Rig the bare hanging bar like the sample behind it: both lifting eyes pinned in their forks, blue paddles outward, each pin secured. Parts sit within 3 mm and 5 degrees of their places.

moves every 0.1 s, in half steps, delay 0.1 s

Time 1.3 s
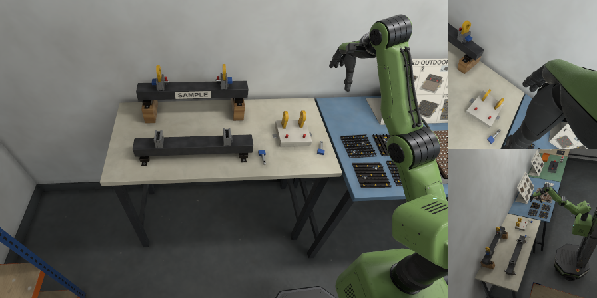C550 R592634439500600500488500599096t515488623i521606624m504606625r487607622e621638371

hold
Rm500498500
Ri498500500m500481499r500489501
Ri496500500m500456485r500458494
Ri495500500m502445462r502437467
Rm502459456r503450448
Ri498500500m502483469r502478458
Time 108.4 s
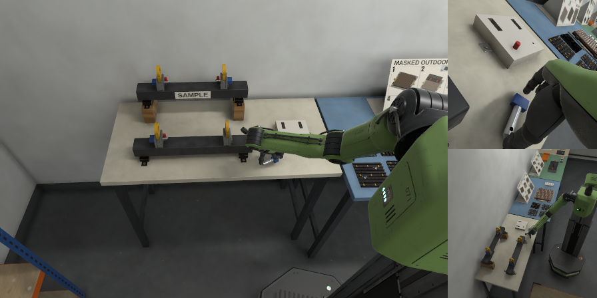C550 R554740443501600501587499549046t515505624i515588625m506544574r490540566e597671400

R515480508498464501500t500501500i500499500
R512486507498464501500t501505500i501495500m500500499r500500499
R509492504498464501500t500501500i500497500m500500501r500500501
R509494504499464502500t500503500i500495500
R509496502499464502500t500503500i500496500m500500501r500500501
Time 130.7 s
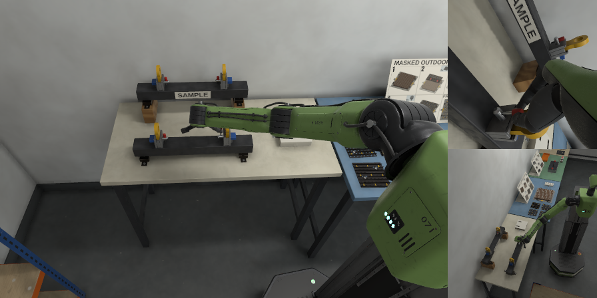C550 R500713457546588506490499599000t515535624i516556626m507544563r490542556e549652406

R500510500500494500500
R502510499500494500500
R500510500
R499510498500496500500
R499510498500494500500
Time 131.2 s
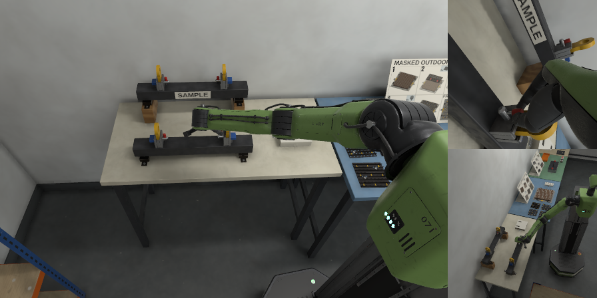C550 R500716457546589508485499599000t515535624i516556626m507544563r490542556e550653405

R500512500500494500500
R500512500501494502500
R500510500501494502500
R499508498500496500500
hold
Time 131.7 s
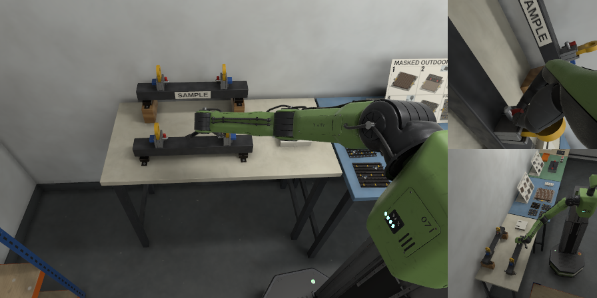C550 R500719457545589510480499598000t515535624i516556626m507544563r490542556e552654405

hold
R500502500500500500500
hold
Rt501508498i502490497
Rt501500500i500499500
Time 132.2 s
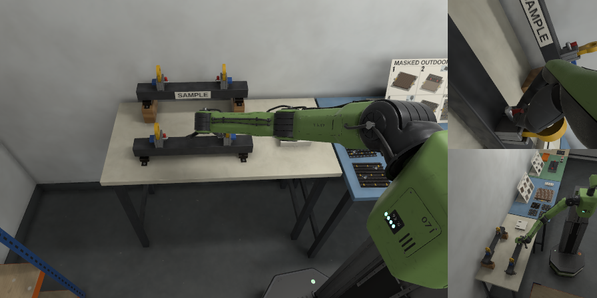C550 R500719457545589510479499598000t515535624i516556626m507544563r490542556e552654405

Rt500498500i500501500
Rt500497500i499502500
Rt500497500i499504500
Rt500494500i499508499m500500502r500499502
Ri499506499m500497504r500499505
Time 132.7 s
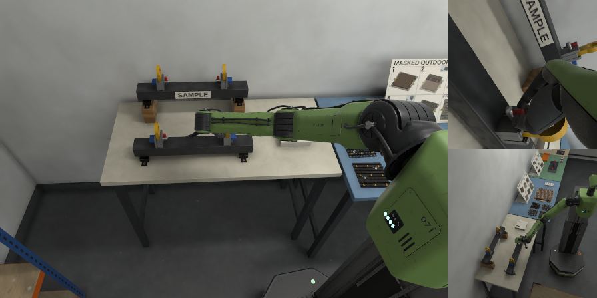C550 R500720457545589510479499598006t515531624i515560626m507544563r490542556e552654405

Rt500495500m500499507r500498506
Ri500501500m499500505r500499506
Rt500497500m499500503r500499505
Rm500500502r500500503
Rm500500502
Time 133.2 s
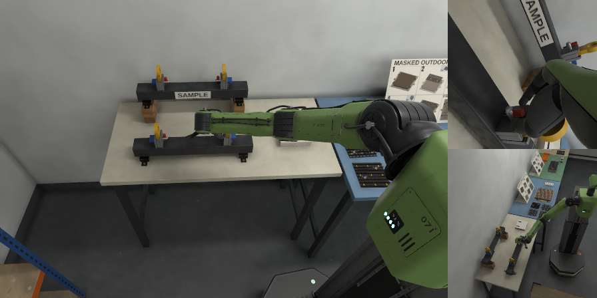C550 R500720457545589510479499598013t516526624i515565625m507542571r490540566e552654405

Rm500500502
Rm500500502
Rt499500501
R496488499t499488500i500510500m500501502
R491470496501500498500t499479500i500516500
R479454485t500483499
R470444467500500500500t500495500m500501501
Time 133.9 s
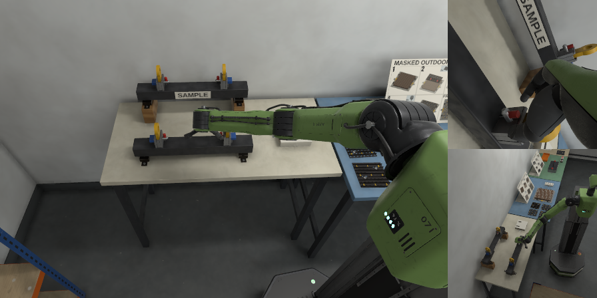C550 R499716457545588510479499598034t515511625i515577625m506543574r490540566e551653405

R465444450499500502500t500503500
R462448440497500503500i500501500
R461450436493498504500
R461450438493498504500
R463452438491500505500
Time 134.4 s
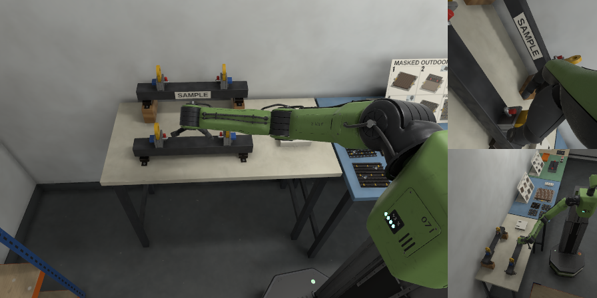C550 R488700441542590508478502598036t515512624i515582625m506544574r490540566e547653404

R463452438491500505500
R465456444491498505500
R472466454493498504500
R483478470495500504500
R492490488
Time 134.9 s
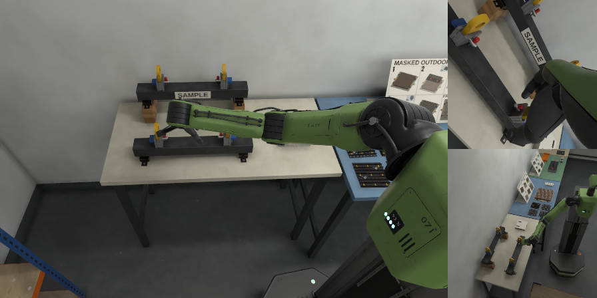C550 R480691428538592502477507597036t515512624i515582625m506544574r490540566e542652400

hold
hold
hold
hold
hold
